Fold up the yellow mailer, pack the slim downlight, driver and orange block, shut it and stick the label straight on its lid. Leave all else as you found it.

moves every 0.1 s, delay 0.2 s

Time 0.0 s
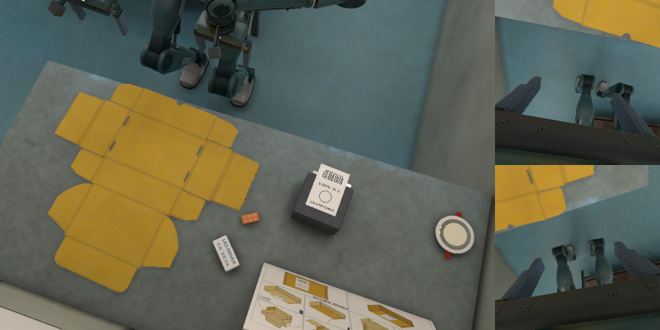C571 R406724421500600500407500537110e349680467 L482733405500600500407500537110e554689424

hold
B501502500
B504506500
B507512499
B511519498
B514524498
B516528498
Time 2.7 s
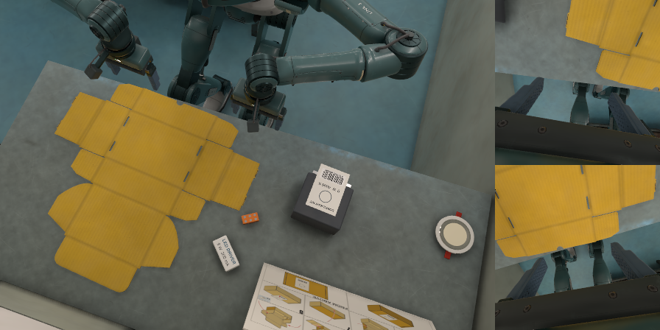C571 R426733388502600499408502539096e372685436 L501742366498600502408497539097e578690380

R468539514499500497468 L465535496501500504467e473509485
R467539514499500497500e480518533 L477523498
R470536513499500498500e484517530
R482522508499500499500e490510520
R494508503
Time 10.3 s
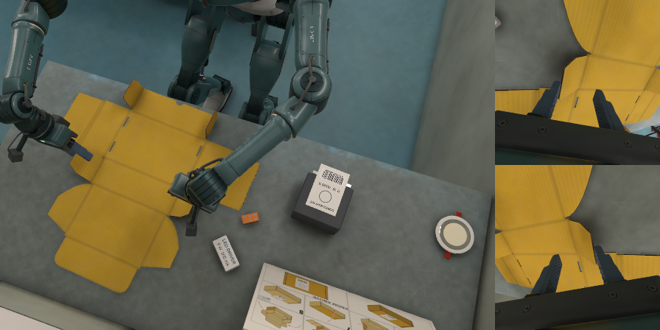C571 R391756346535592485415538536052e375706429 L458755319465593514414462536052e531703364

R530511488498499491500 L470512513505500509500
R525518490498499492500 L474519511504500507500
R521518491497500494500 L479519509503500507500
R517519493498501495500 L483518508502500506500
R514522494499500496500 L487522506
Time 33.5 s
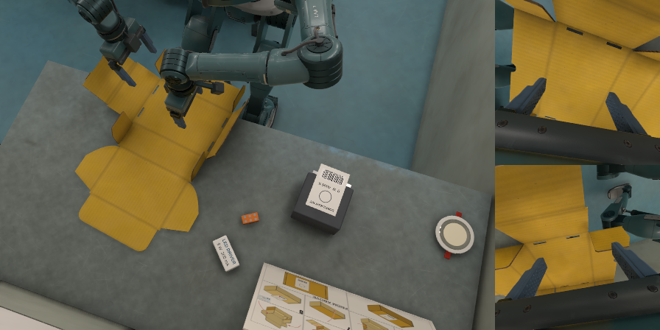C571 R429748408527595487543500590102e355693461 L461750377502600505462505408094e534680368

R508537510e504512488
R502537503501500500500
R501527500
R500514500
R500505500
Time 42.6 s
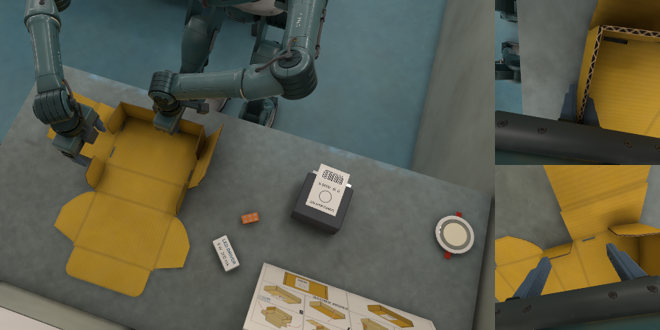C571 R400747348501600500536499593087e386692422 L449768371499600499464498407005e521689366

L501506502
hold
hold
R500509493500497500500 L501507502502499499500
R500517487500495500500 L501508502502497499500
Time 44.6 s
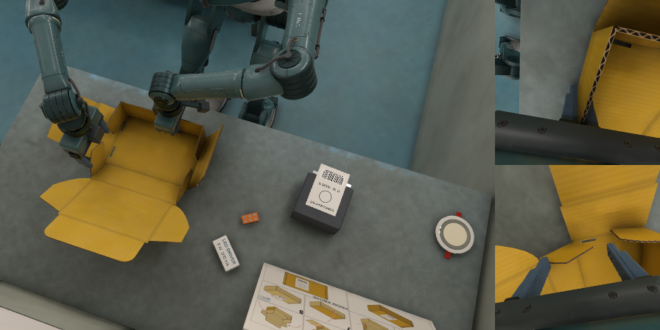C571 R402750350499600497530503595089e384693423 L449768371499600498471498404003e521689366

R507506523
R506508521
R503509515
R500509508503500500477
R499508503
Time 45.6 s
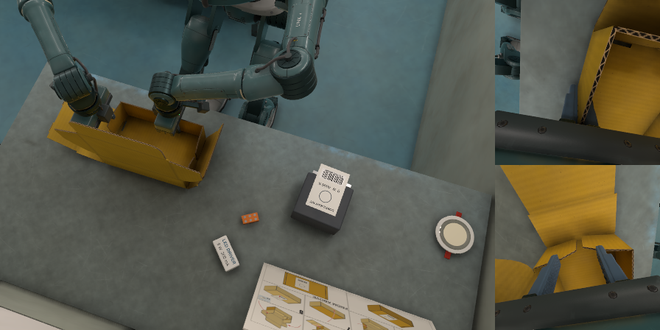C571 R406751363501600500529500596053e375690431 L449768371499600499471499404003e521689366

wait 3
L501505502
L501500502501499499513
L501498502
hold
hold
L500497499
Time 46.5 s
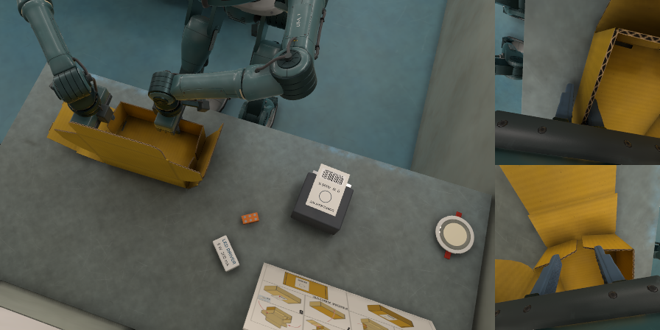C571 R406751363501600500529500596053e374690431 L450768372500600499471499404016e521689366

L500478499e504487502
L500457498500501500500e506475505
R499504500 L504448499498504502500
L508449499496507504500
L512457497494510505500
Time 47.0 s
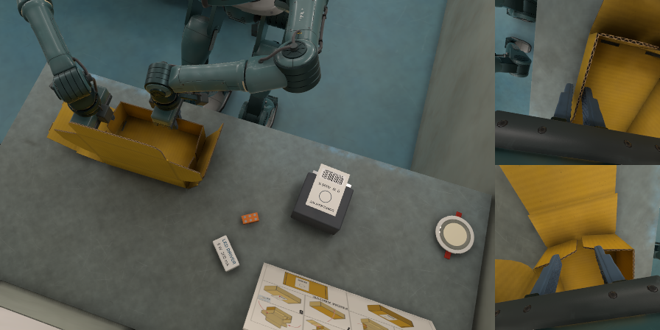C571 R406751363501600500529500596053e374690431 L450758371500600500471500404016e522683367

L515466494493513505500
L518472491492514506500
L521474489491514507540
L522476489491515507540
L522478488491515507539
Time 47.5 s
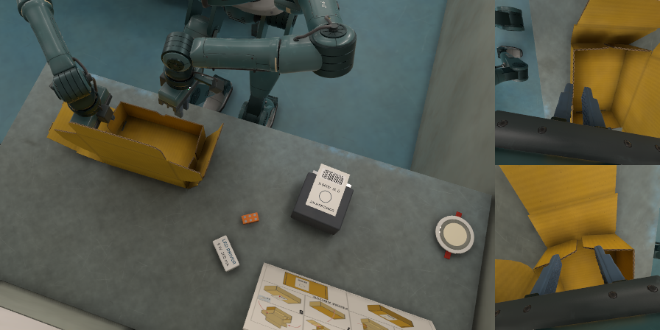C571 R406751363501600499529500596053e374690431 L458735368487598487451483414016e538674370

L523482486491515507500
L524486485491515507500
L524490484492514507500e542512513
L524493484492514507500
L524496483491515507500
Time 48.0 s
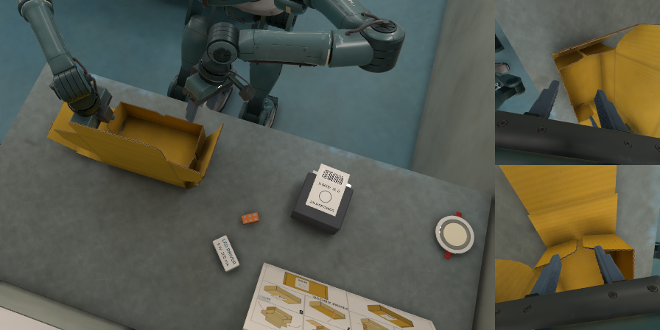C571 R406751363501600499529500596053e374690431 L469725362471593478435463433057e561676375

L524498483491515507500
L523501483491515507500
L520504483491515507500
L518509482491514507500
L516513481491514507500
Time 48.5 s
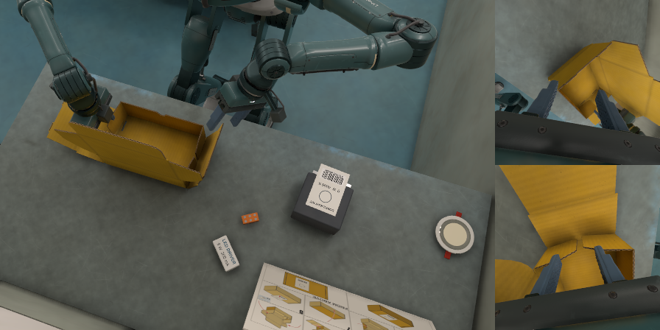C571 R406751363501600499529500596053e374690431 L483723353450582474426443463060e582687384

L512517482491515507500
L508520484490515507500
L503525484490515506500
L498529485491515506500
L491534485491515507500
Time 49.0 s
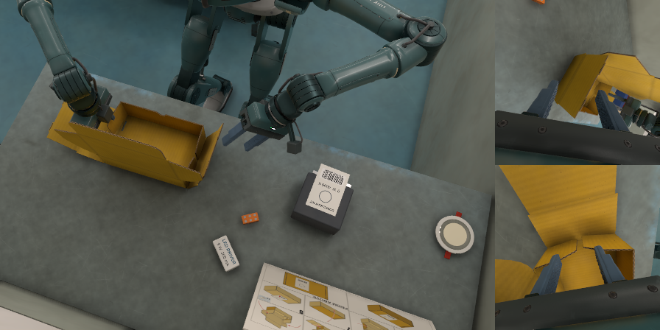C571 R406751363501600499529500596053e374690431 L490730344434571477429430491060e592698392

L487535487491514507500e490508489
L491523492494508504500
hold
hold
L499500500
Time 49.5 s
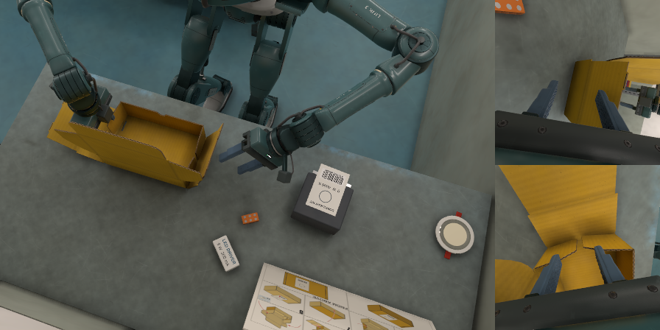C571 R406751363501600500529500596053e374690431 L486745337421559484439423518060e590702389

L497501500
L488502502498498500500
L479502505495495501500
L472500508494493502500
L469500509495494502500
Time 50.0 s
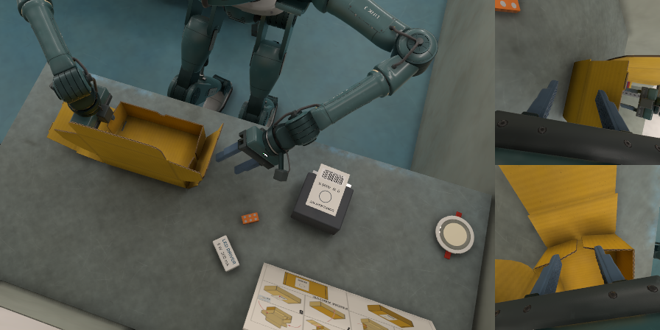C571 R406751363501600500529500596053e374690431 L483746338422559481438424519060e589702388

L468499510497496502500
L469500510
L473500508
L477501506500500500497e482499487
L482501505500500498500
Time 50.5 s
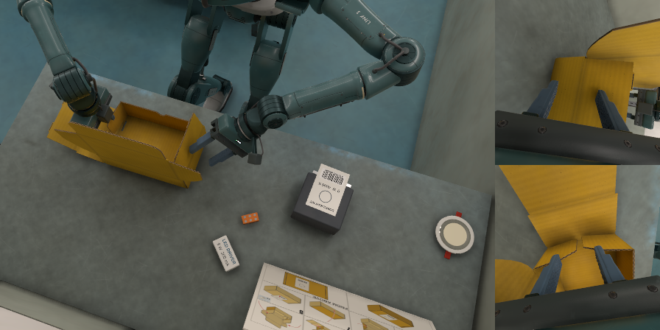C571 R405751363500600500529500596052e374690431 L467746343422555471439423519060e581700381

L487502504499500496500
L491504503497501490500
L494505502496501485500
L496504501495500482500
L496504500494500480500
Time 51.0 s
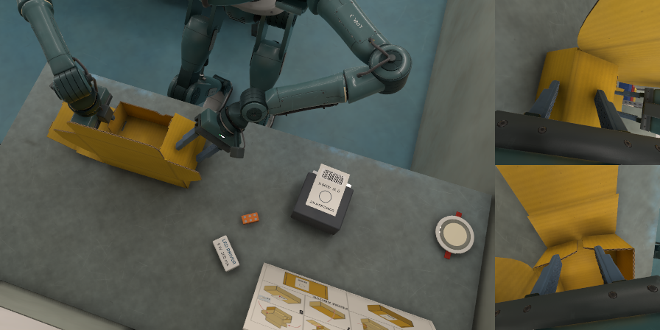C571 R406751363501600499529500596052e374690431 L459746345428562469431430521056e573699375

L496505500494500480500
L497505500495500480500e468480491
L498505500495500480500
L498506500494500480497
L498507500494499480500
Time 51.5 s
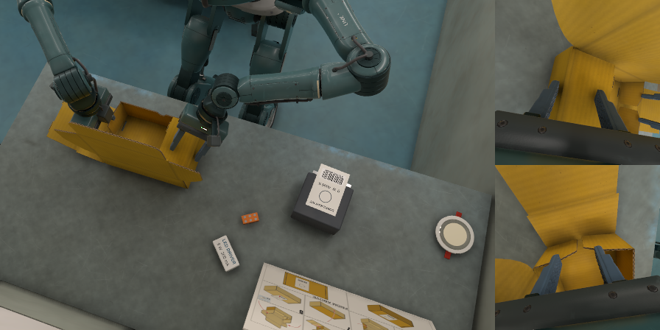C571 R406751363501600499530500596052e375690431 L458748346453579462412460527057e559691370

L499507500495499482500
L499505500497500488500
hold
hold
hold
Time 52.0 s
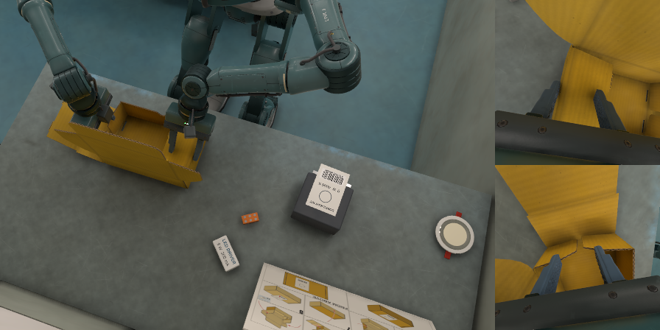C571 R406751363501600499530500596052e375690431 L457751346476586455405489529054e543684367

hold
hold
L501508499498500494489
L503514499497500489479
L504516498498500492500
L504518499500500498480
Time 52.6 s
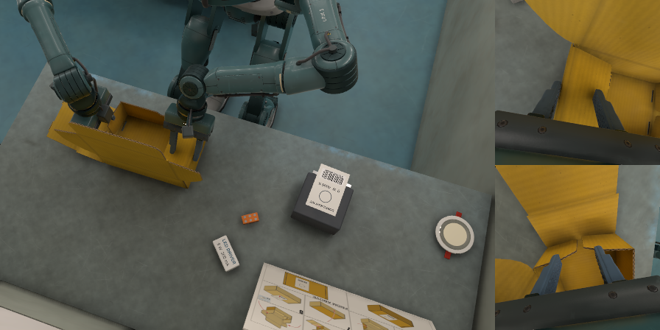C571 R406751363501600499530500596052e375690431 L458752346482586453404495529047e541684367

L504519499
L504519499501501500486
L505520498
L505524497
L505529496
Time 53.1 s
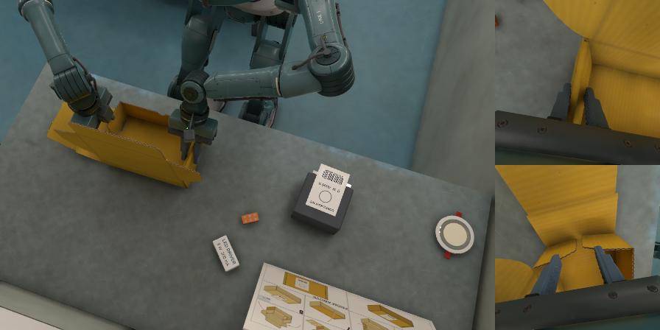C571 R406751363501600499530500596052e375690431 L460758345485586451404500529022e539686366

L506530497502499498490
L507525497502499497490
L507522498502500497490e496505499
L507524498503499496490
L507526498
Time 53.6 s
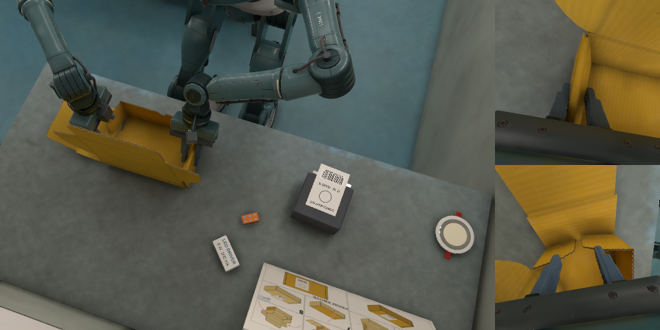C571 R405751363501600499530500596052e374690431 L460761344482585450405498530024e540688366

L508528498
L508528498
hold
hold
hold
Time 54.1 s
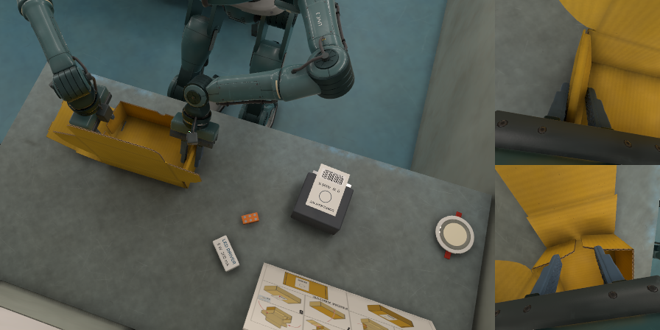C571 R405751363501600499530501596052e375690431 L460762344482585450405497530026e539688366

L507512498
L505502499
L506499499
L505497498500500497490
L503497498500500498490
L503499498500500498491
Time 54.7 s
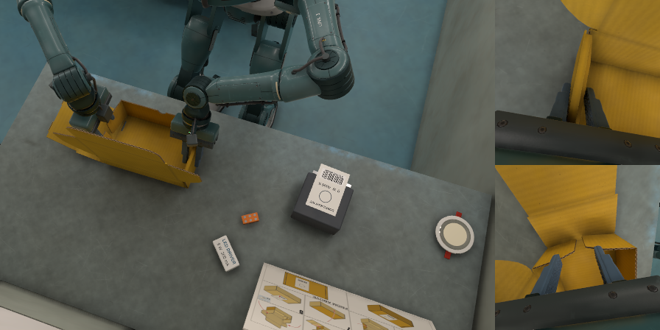C571 R405751363500600499530500596052e374690431 L460762344484586452404498529023e540688366

L503501498500500498491
L502502499499500499492
L501502499499500499493
L500501499500500499495
L499501500500500500495
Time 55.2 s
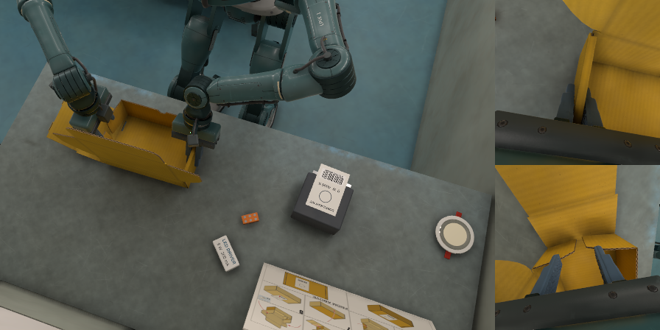C571 R406751363500600499530501596052e374690431 L462762344485587452404499529011e540687366

L499501500500500500495
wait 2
L499505500
L499509500
L500513500
L500516500
L500519500
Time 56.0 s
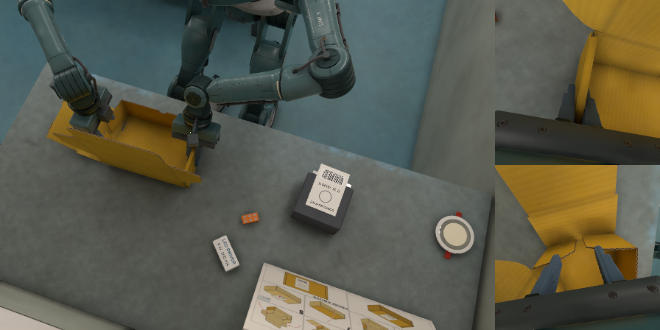C571 R406751363500600499529501596052e374690431 L462762344486586451404500529009e540687366

L500521500
L500519500
hold
hold
R499506499 L500516500501501500508
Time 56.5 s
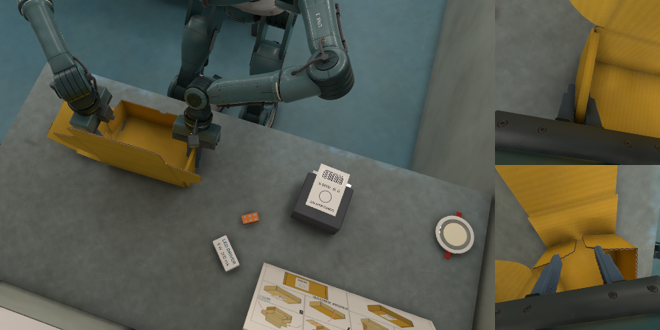C571 R406751363500600499529501596051e374690431 L462764344486586451404500529009e539688366

R499507499 L500518500
hold
L500516499
hold
hold
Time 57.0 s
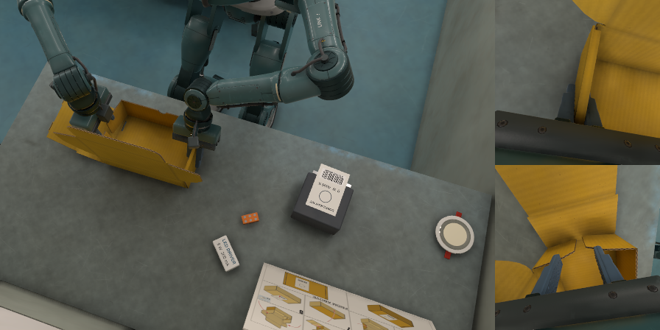C571 R405751363500600499529501596051e374690431 L462765344486587452404500529010e539689366

hold
R499500499 L499509499
R499494499501500500533 L499504499
R500494499 L499503498
R500496500 L500502498
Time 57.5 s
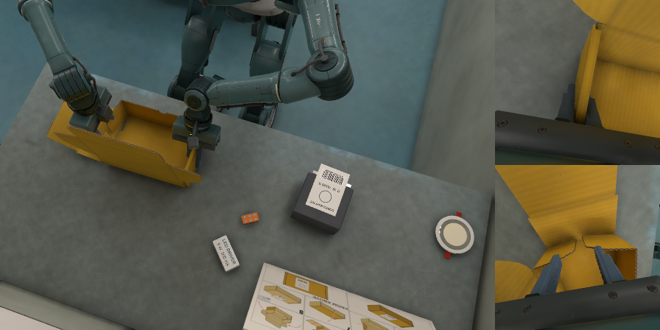C571 R405751363500600499529501596052e375690431 L462765344486587453404500529010e539689366

L500503498
hold
hold
hold
hold
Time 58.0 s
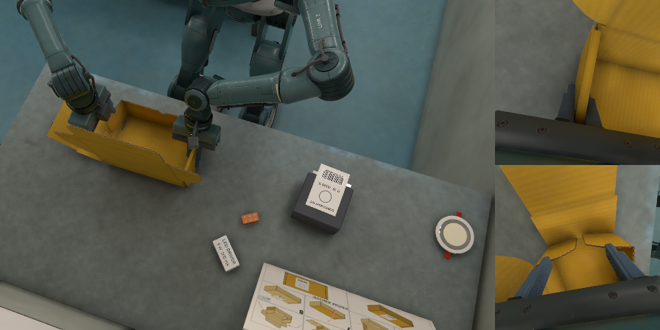C571 R405749363500600500529500596084e375689431 L462765344486587453404500529010e540689366

hold
R500506499
R500510499501500500497
R500509500
R500506500500500500497
hold
R500506500500500500497
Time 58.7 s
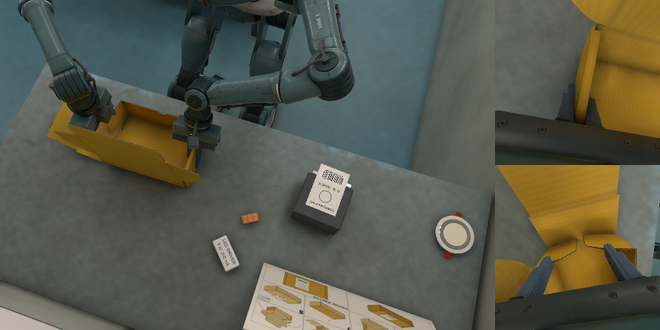C571 R405751363500600500529500596078e375690431 L462765344486587453404500529010e540689366

hold
R500505500501500500497
hold
R500505500500500500497
hold
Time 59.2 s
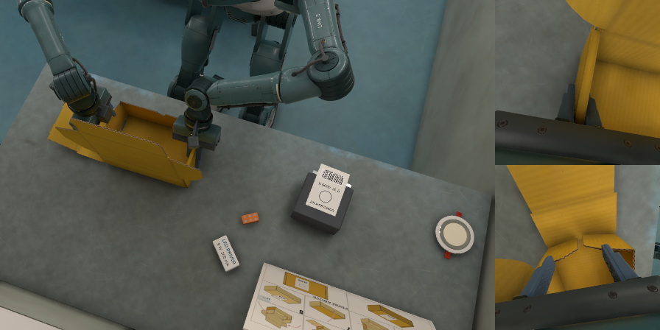C571 R405751363500600500530500596073e375691431 L462765344486587453404500529010e540689366

R500505500501500500497
hold
R500505501501499500497
hold
R501505501501500500497
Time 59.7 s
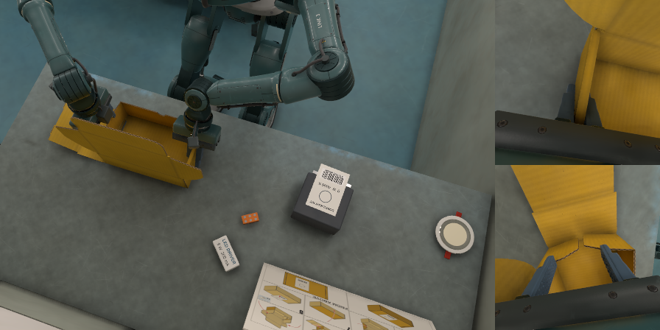C571 R405751362500600499530501595067e375691431 L462765344485587453404500529010e540689366

hold
R501504502501500500497
hold
R500504502502499499497
hold
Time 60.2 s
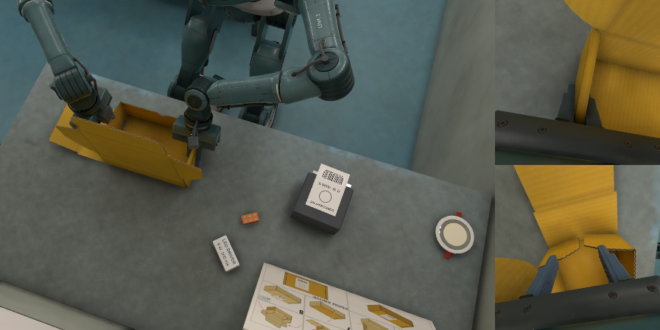C571 R405751362500600499530501595062e375690431 L462765344486587453404500529010e540689366

R500504501501500500497
hold
R500504501501500500497
hold
R500504501
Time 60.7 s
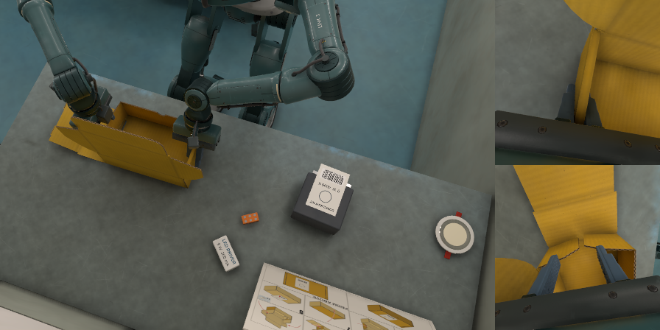C571 R405751362500600499529501596056e375691431 L462765344485587453404500530010e540689366

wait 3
R500503502501500500504
R499503503
hold
hold
R500504502
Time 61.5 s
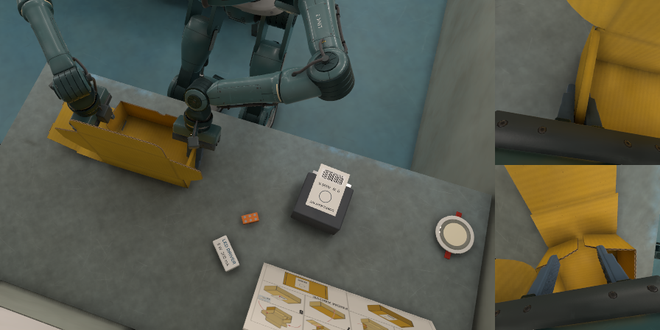C571 R405751363500600499530501596059e374690431 L462765344485587453404500530010e540689366

hold
hold
hold
L499504500499500500490
R500503501
R500501501
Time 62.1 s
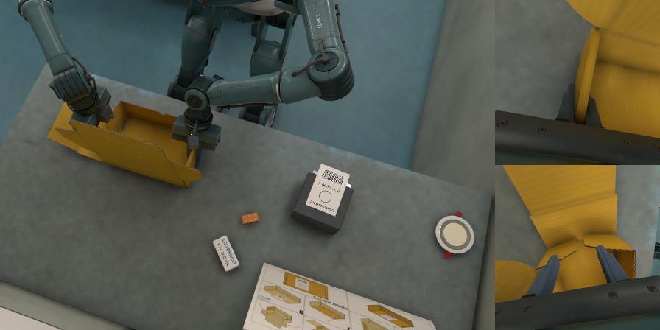C571 R405751363500600499530500595059e374690431 L462765344485587453404500530010e540689366

R500497502500499500500
R496489507497496499500
R491481513494493497460
R484483515491490496460
R480489515489488495460
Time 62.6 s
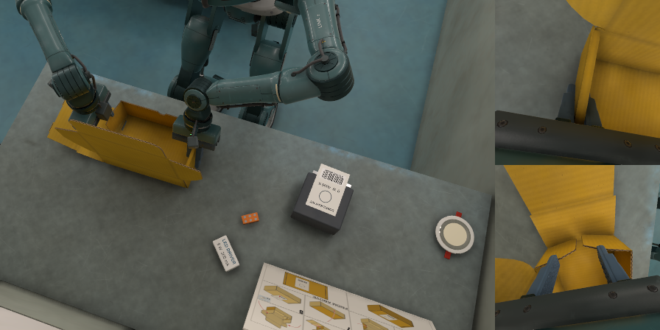C571 R405749364501600498527501596060e373690433 L462765344486587453405501530009e539689366

R477493514488487495461
R476495512488486495500
R476497509488486495500
R475498507489486495500
R474499506489487495500
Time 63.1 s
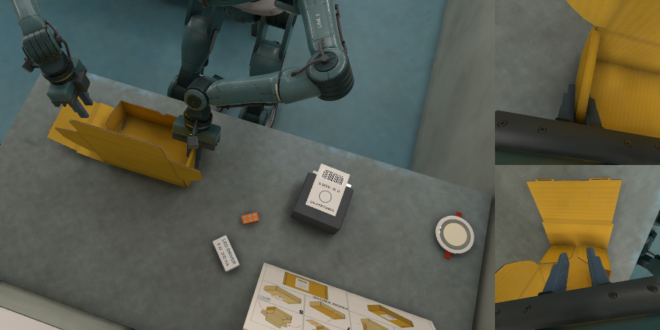C571 R395743372510598481509518598029e359691452 L462765344486587453405501530009e539689366

R474499506488487495500
R474500505488486495500e492510527
R474501504488486495500e494509525
R475504503488486495500
R476508503488486495500
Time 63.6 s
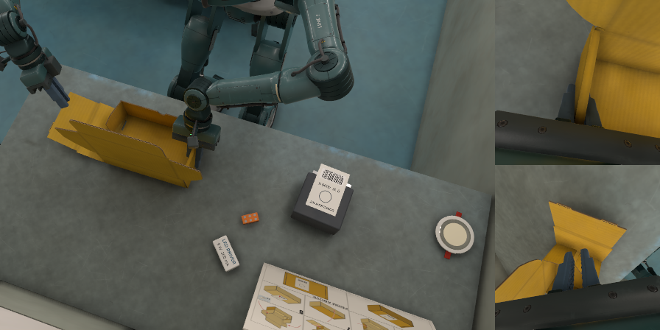C571 R380742376528589464485541590012e352698469 L462765344486587453405501530009e539689366

R477511501488486495500
R478514499488486495500
R482517497488486495500
R487521496488486495500
R493530493488487495500
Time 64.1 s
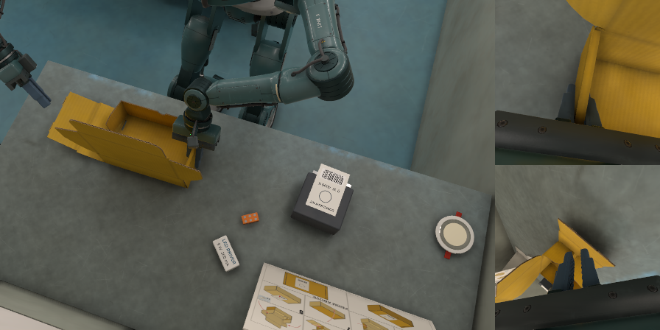C571 R369745377545577455470560574012e350705476 L462765344486587453405501530009e539689366

R497536492488488496500 L499504500
R499526494492492497500
hold
hold
hold
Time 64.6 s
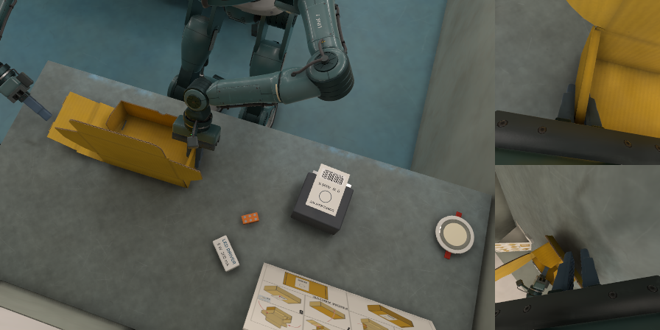C571 R364760374563562453462577550012e352716470 L462765344486587453405501530009e539689366

R507504500500500500500
R514507499500500499500
R514505498499500498500
R511500497497500499504
R511491497494501498500
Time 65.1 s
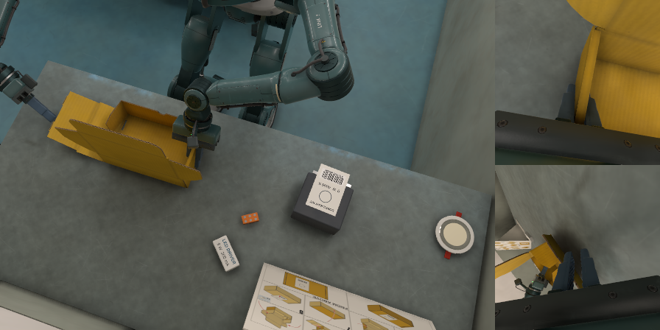C571 R367762374564561453462578550012e352716470 L462765344486587453405501530009e539689366

R513483496493501498510
R516481495491499500500e498495509
R518482494490498503513e498494507
R519484494489498507500
R520487493489498510515
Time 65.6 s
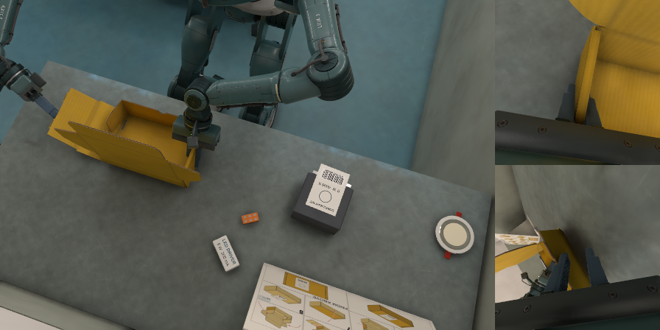C571 R374756372565554447463584541026e352716474 L462765344486587453405501530009e539689366

R520488493490499513500
R521489493491499514514
R525491492492500513500
R528495491494501510500
R531497491496502506500
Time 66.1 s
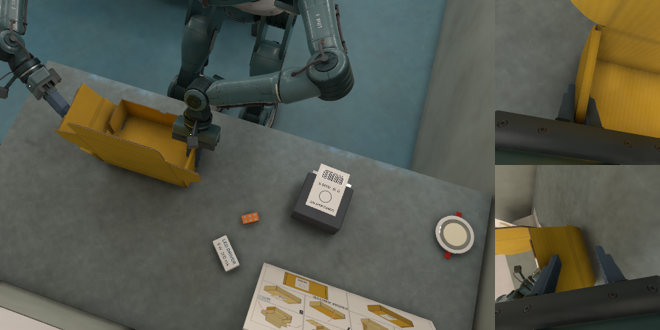C571 R385749369556555438446581523058e351713477 L462765344486587453405501530009e539689366

R532498490
R531499490e502494484
R528501491500500501497e503493482
R522501493500500502500
R517502495501500504500
